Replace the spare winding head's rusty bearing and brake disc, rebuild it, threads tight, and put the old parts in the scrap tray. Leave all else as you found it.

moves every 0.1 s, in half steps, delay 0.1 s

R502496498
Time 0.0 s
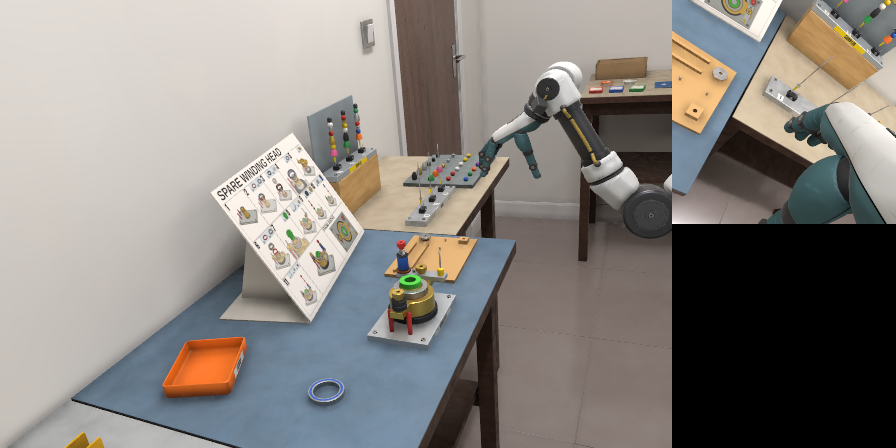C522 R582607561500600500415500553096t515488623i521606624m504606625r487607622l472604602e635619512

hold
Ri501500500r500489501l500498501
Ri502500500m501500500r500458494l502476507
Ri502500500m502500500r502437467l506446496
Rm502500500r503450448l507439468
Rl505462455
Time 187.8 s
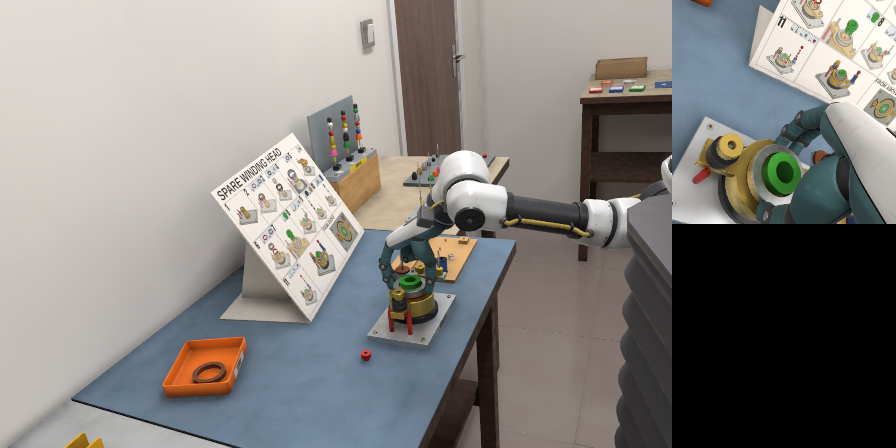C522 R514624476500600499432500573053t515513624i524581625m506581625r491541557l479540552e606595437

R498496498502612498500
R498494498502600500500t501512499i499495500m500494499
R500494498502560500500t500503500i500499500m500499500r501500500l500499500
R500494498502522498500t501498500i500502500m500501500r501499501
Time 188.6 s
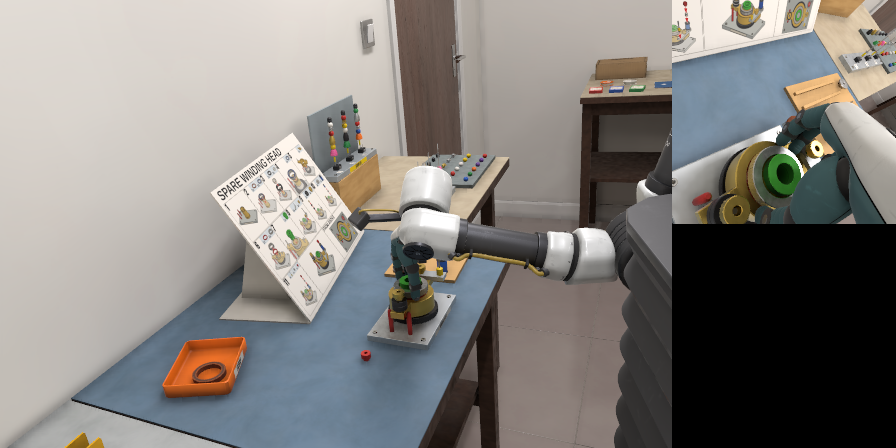C522 R514623476500600500477500597065t515507624i524587626m506587626r491541558l479540552e593596427

R502498500500390500500r499500505l500499504
R504496499498388500500
R502496498498388500500r500500502l500500502
R500496498498390500500t500508500i500494500m500493500r500499503l500500504
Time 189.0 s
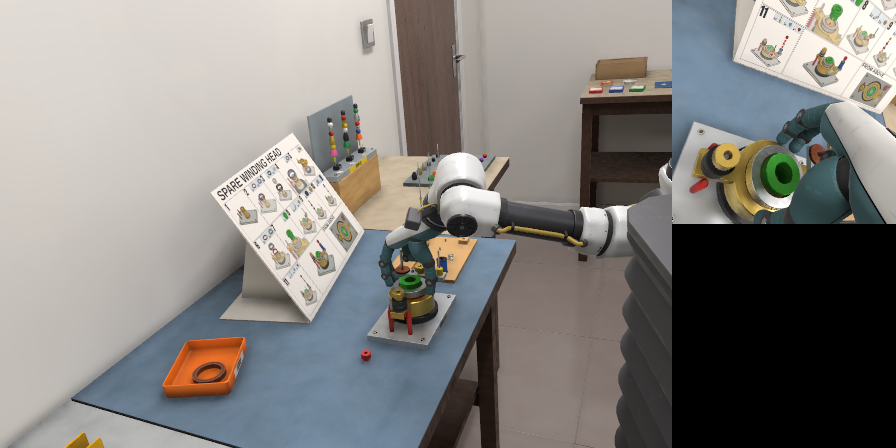C522 R514624477501600500415501552066t515506624i524587626m506587626r490541563l478539556e610592445

R499498496498394500500t500503500i499500500m500499500
R499498496498396500500t500503500i500498500m500497500
R500496498498398502500t500504500i500496500m500495500r500500501
R500496500498402502500i500492500m500495500
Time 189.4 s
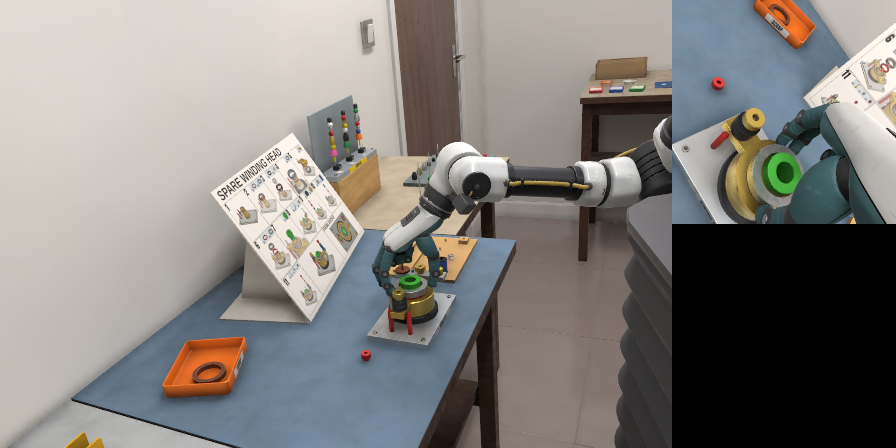C522 R514624477501600501402501482058t515511624i524584626m506583626r490540566l478539560e615580467

R500494498498426500500t500499500i500495500m500498500
R500496498498464500500t500504500i500499500m500498499l501500499
R502496498498514500500t500511499i499496499m500495498r500501498l501500498
R502496498500560500500t501519498i499493499m500492498r500500497l501500497
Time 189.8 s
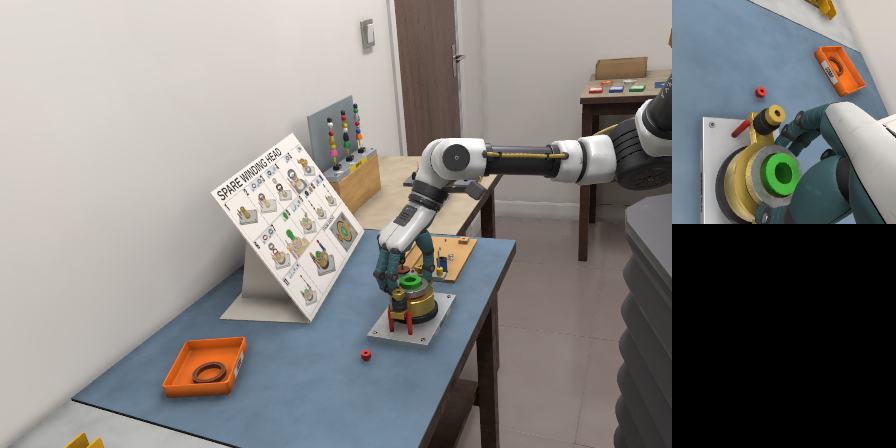C522 R514624477500600500410500456055t515512624i524582626m506581625r490540566l479539559e612576472

R501496496500588500500r500500497
R501496496500598500500t502518497i499491499m500490498r500500497l501500497
R499496496500602500500r500500497
R499496496502606500500r500500497l500500498
